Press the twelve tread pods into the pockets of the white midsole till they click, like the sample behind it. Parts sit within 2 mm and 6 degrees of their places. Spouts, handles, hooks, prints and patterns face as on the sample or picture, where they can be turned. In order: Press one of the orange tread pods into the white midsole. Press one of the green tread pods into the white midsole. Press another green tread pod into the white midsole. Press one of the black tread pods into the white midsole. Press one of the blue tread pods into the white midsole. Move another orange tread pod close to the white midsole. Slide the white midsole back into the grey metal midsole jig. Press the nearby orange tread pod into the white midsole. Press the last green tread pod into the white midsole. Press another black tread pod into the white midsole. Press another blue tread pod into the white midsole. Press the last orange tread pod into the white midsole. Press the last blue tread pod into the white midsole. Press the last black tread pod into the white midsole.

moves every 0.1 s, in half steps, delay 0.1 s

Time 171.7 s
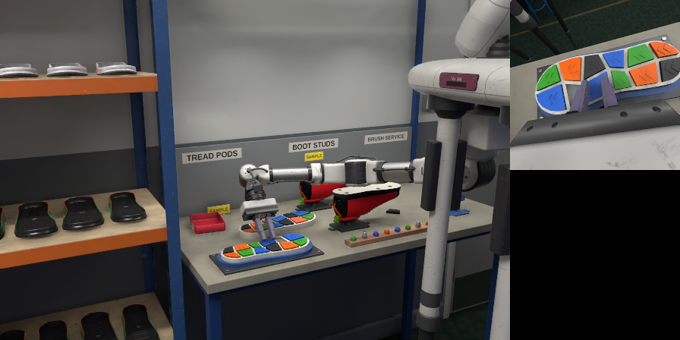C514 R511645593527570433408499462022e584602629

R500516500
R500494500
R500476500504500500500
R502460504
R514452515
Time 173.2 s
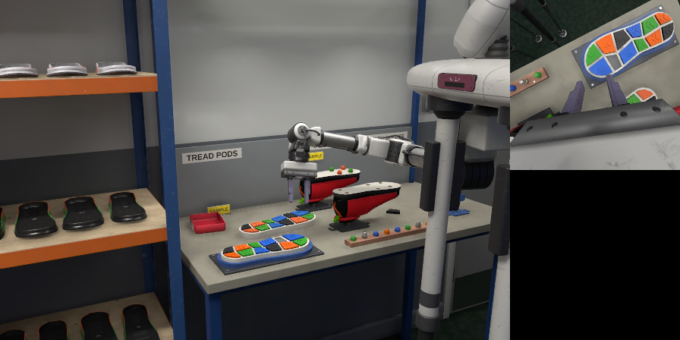C514 R537622616493589455402486488041e628589653

R562466552527538530500
R564466553525538529500
R565466554525538529500
R566466557522538529500
R570468559520540530500
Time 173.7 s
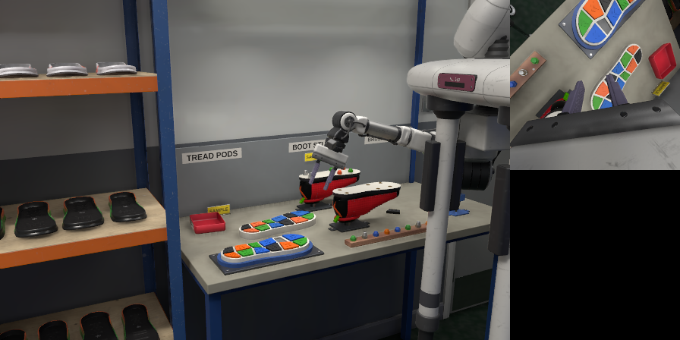C514 R554613630459590487409460515041e662585654

R573466561519540527500
R577466563519540527500
R579464567516542523500
R584466570511542520500e590526441
R590464571506542513500e579520444
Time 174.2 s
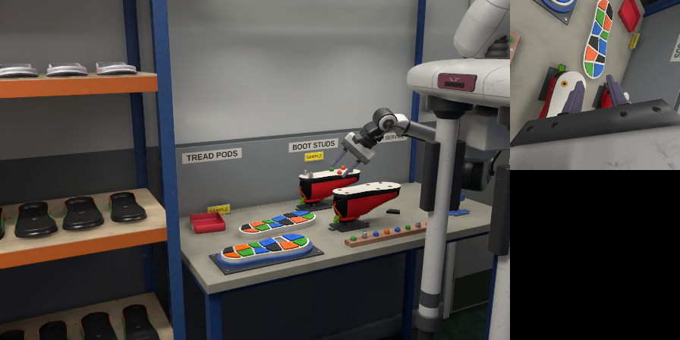C514 R573604645439576521432436536041e693589642

R597464568500542507500
R603464558495542504500
R607464551490542501500
R609466547484540500500
R610470546480540498500
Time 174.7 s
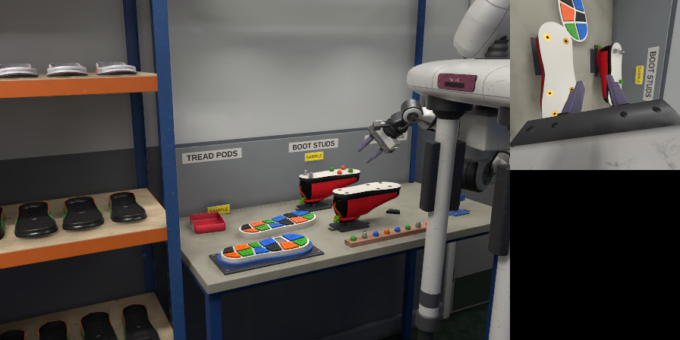C514 R599594662445572543455432558041e711590627

R610478546475538499500
R608488549471538502500
R600510551466534506500
R589536550463532511500
R568566542462530517500
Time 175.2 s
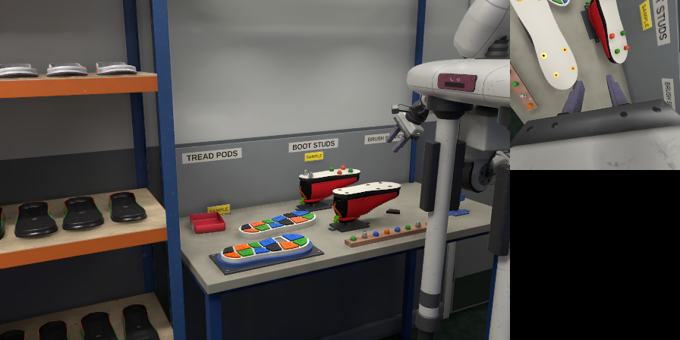C514 R627590674459582540480448583041e720587616

R545588533460528521500e502568485
R521604524461526523500
R504612516463524524500
R494616510468520523500
R488618509473516522500
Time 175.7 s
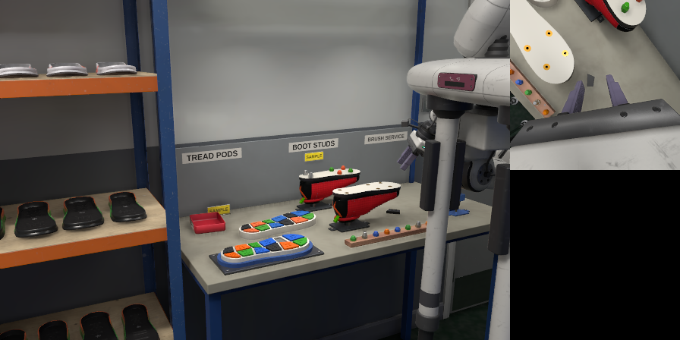C514 R637613682450584522509480598041e721604611

R482614508479512516500
R478606506486508513500
R479586504492504507500
R482566503496502502500
R489540503500502500500
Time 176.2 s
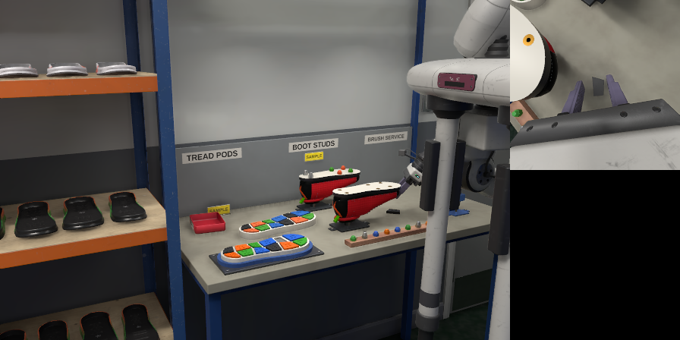C514 R632640684440579513520499598041e716623607

R495522501
R498508499
hold
hold
hold
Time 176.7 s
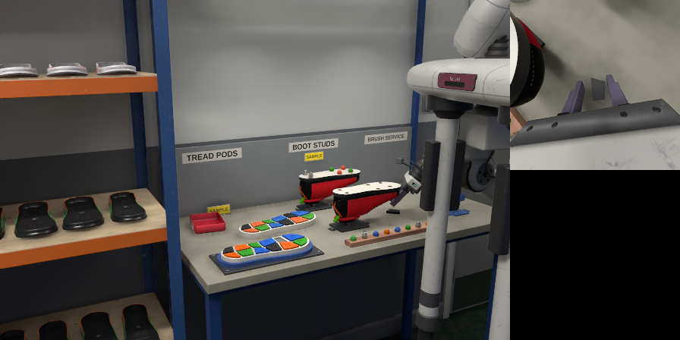C514 R631646684440579513521499598041e715626606

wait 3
R498508503
R494518506499498502500
R493526505
R491526504
R494522503e490514501
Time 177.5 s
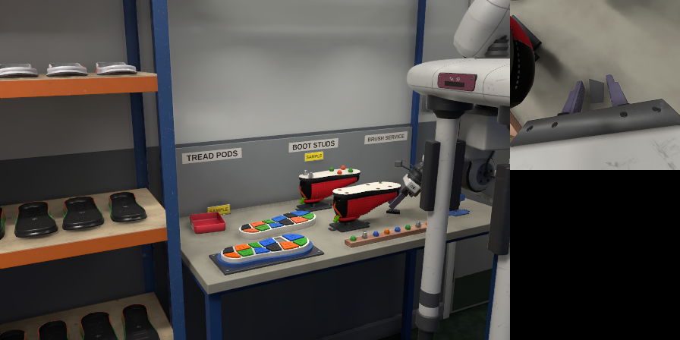C514 R629650685439579512520500598041e714627606

R495514501e492512502
R497508501
R500502500
hold
R500500500500500500476
hold
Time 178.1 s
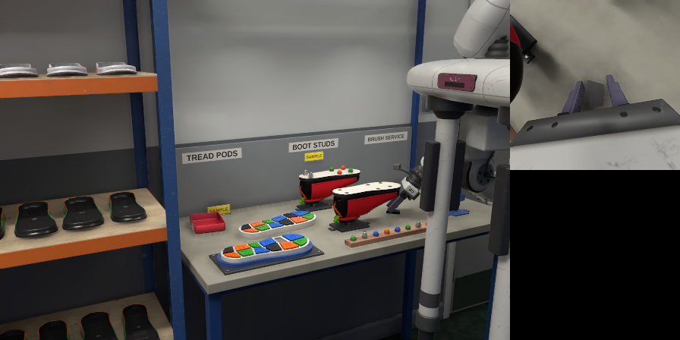C514 R629653685439579512520500598041e713629606

hold
hold
hold
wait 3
R503490499
R505476499
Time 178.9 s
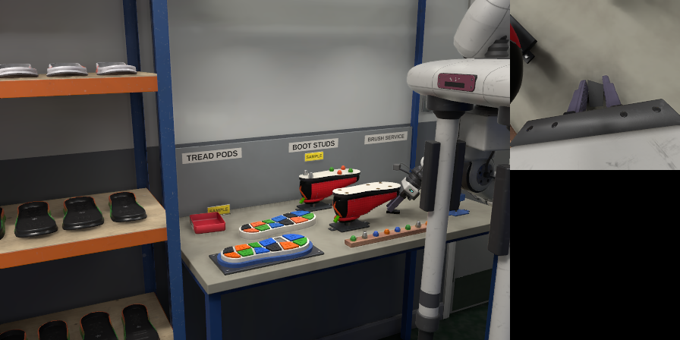C514 R628653685439579512520500598027e713629606

R510452499501498498500
R514432496505498496500
R516410496510494492500
R519396495515490486500
R515388495524486479500
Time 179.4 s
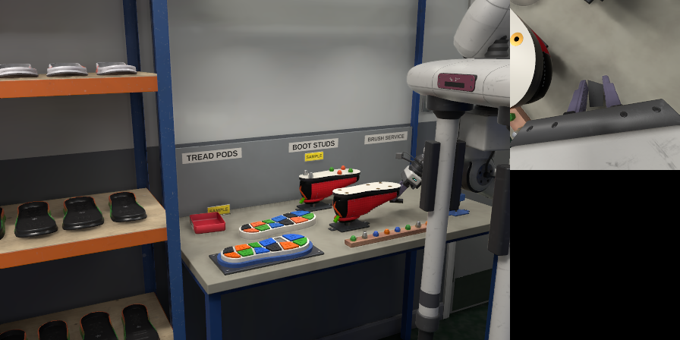C514 R631639684442580514518496598027e716621608

R508388493531482474500
R499394490538478471500
R486402487542476471500e504424521
R472410481544472472500e496434523
R455420474543470474500
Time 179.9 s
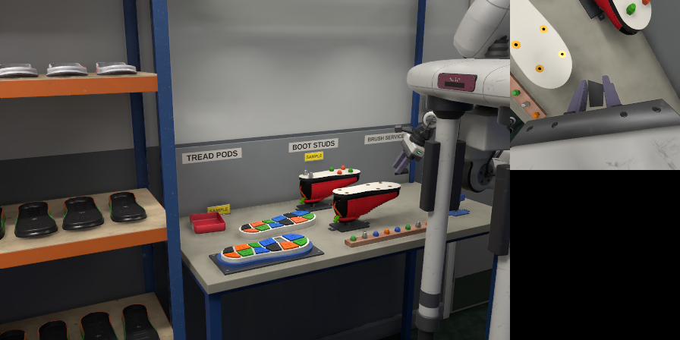C514 R633611682458586530497466594027e720600614

R434436466541468478500
R419452460538464483500
R406470454535460488500
R399484455533458491500
R395496455529456494500
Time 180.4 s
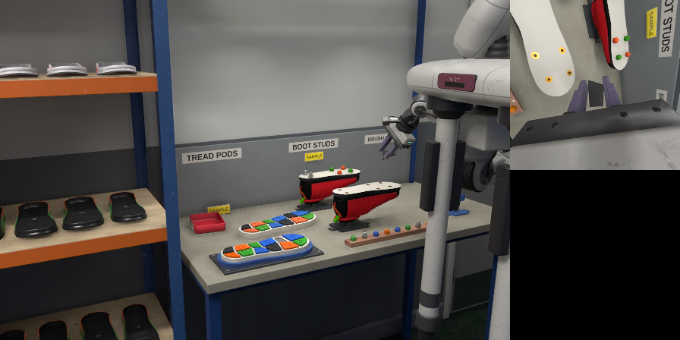C514 R615596673461579548463439570027e716587622

R394504452523454497500
R396512444515454495500
R402518434505454491500e441494554
R409522426497454485500
R415524423491452481500
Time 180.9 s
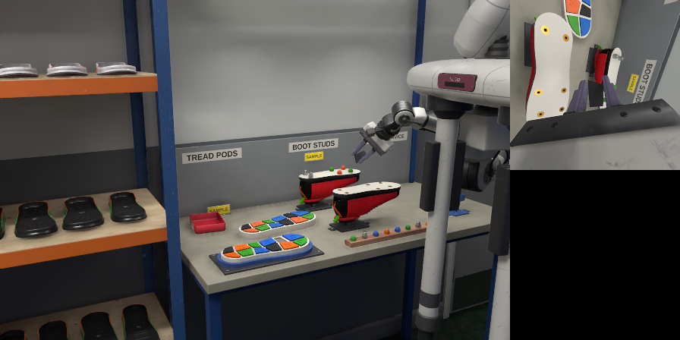C514 R588598659447573542437432538027e704585634

R422528424486454476500
R428530425486454473500
R430532429483456469500e394480551
R433532433481456468500
R436534435480458467500
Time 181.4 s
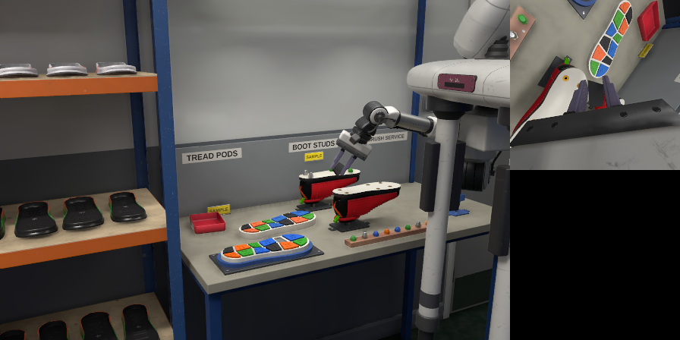C514 R568605640454588512413452513027e680578648

R439536439480458467500
R440536440477458468500
R444536442477460468500
R445538443475460467500
R444540444473460468500
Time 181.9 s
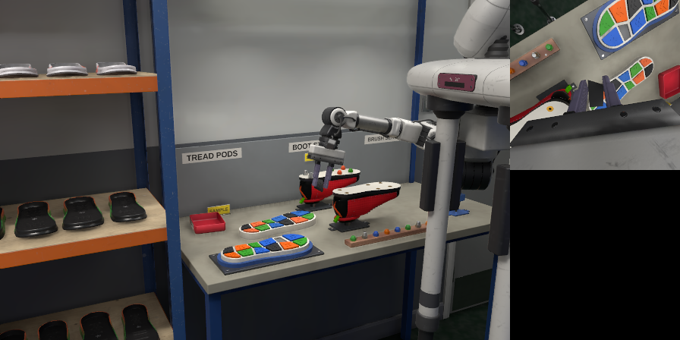C514 R552614624483597480403480484027e648577655

R443544443472462469500
R443546443472464472500
R439550441473468475500
R437554442476472477500e379526453
R437558442481478482500e391514448
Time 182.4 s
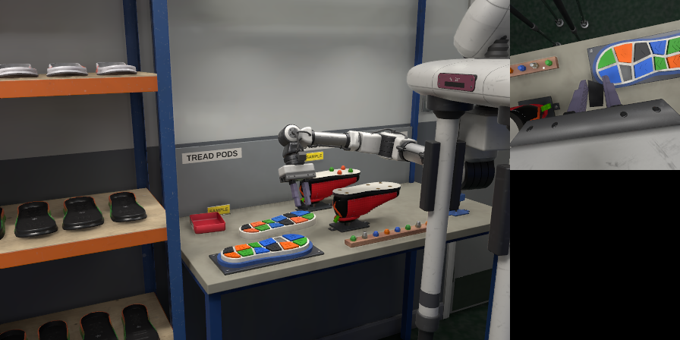C514 R537625609519588456411497454027e614585649

R440556449484484488500
R451552457490492494500
R465544468495496497500
R479530481
R492518490
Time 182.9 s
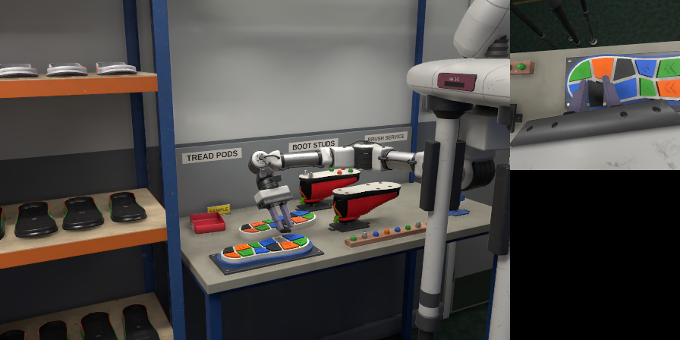C514 R523639597535579449418500443027e592591637

R497508498
hold
hold
hold
hold
R500506500500498500500
